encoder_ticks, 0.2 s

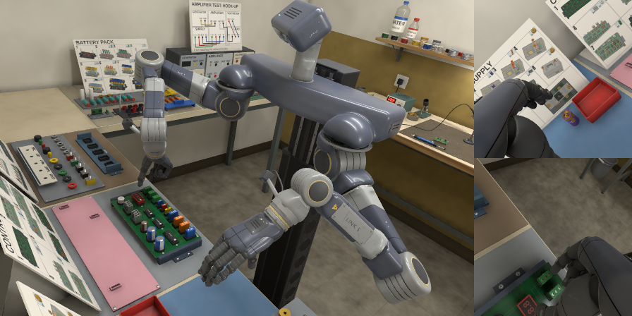R joints 50 100 -105 113 -83 97 40, 354 -270 85, 33 -9 -94, -87 -42 -26, 28, tips 15 17 124, 15 77 126, 7 43 74, -10 40 66, -22 39 59. L joints 73 62 -64 128 56 -84 27, 440 236 192, 19 -4 -98, -96 20 -20, 96, tips 15 12 123, 21 -106 124, 4 -106 125, -13 -107 122, -28 -104 102. Torso joints 561. Base. Camera 832 599 741, -62 -62 -48, -75 64 14
2622,3183,856,3331,1106,3152,2502,28,15,17,124,15,77,126,7,43,74,-10,40,66,-22,39,59,2882,2754,1317,3507,2685,1095,2353,96,15,12,123,21,-106,124,4,-106,125,-13,-107,122,-28,-104,102,561,0,0,2048

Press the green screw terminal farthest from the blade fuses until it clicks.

2688,3188,884,3445,1018,3119,2382,29,15,17,124,15,78,126,7,43,74,-10,40,66,-21,39,59,2881,2756,1320,3507,2688,1093,2354,96,15,12,123,21,-106,124,4,-106,125,-13,-107,122,-28,-104,102,559,0,0,2048
